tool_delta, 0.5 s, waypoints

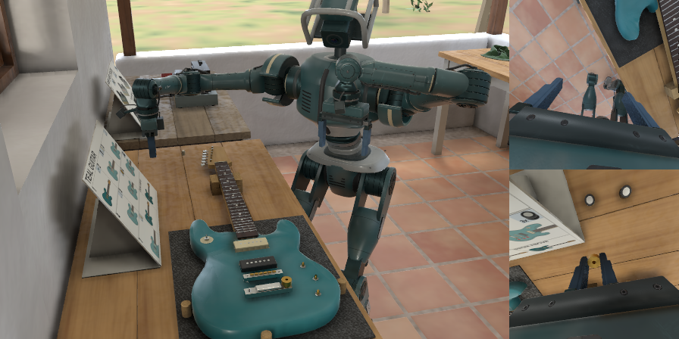R -337 612 1469, 1 100 -1, -18 1 98, 21. L 227 500 1222, 0 100 0, -84 0 55, 110. Base. Camera 745, -1 42 91, 100 2 0

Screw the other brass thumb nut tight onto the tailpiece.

R424312500499500437479 L500500500 B500500500
